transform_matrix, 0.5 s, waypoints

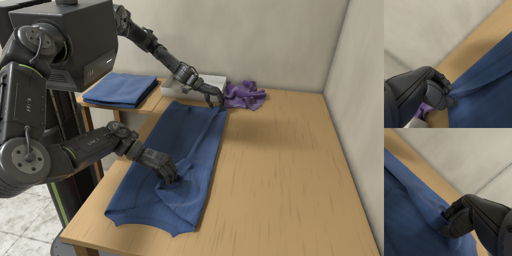R 396 -176 35, 35 -1 -94, 94 -1 35, 18, tips 13 23 105, 17 53 105, 3 53 105, -11 53 102, -23 55 92. L 467 314 30, 34 0 -94, -94 1 -34, 18, tips 12 -22 105, 18 -52 105, 3 -54 106, -10 -52 102, -23 -53 92. Base. Camera 611 -768 612, -19 82 -54, 97 23 0
right matrix: 0.011 0.938 0.347 0.396 1.000 -0.009 -0.008 -0.176 -0.004 0.347 -0.938 0.035; gripper: 0.018; thumb: 0.013 0.023 0.105; index: 0.017 0.053 0.105; middle: 0.003 0.053 0.105; ring: -0.011 0.053 0.102; little: -0.023 0.055 0.092
left matrix: -0.006 -0.939 0.343 0.467 -1.000 0.006 -0.001 0.314 -0.001 -0.343 -0.939 0.030; gripper: 0.018; thumb: 0.012 -0.022 0.105; index: 0.018 -0.052 0.105; middle: 0.003 -0.054 0.106; ring: -0.010 -0.052 0.102; little: -0.023 -0.053 0.092
base: 0.000 0.000 0.000

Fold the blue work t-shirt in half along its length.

right matrix: 0.012 0.966 0.259 0.404 1.000 -0.011 -0.005 -0.174 -0.002 0.259 -0.966 0.046; gripper: 0.025; thumb: 0.013 0.021 0.105; index: 0.017 0.057 0.105; middle: 0.003 0.058 0.105; ring: -0.011 0.058 0.102; little: -0.023 0.060 0.092
left matrix: -0.005 -0.967 0.255 0.468 -1.000 0.005 -0.002 0.313 0.000 -0.255 -0.967 0.041; gripper: 0.024; thumb: 0.012 -0.021 0.104; index: 0.018 -0.059 0.105; middle: 0.003 -0.058 0.105; ring: -0.010 -0.060 0.102; little: -0.023 -0.061 0.092
